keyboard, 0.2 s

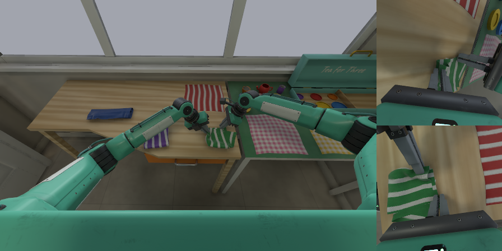R 181 638 492, -40 92 1, 0 -1 100, 4. L 93 631 458, 56 83 2, 82 -56 -5, 8. Base. Head 0 52. Camera 1396, 0 79 61, 100 0 0

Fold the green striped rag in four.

R> z3 L> d1 r1 z9
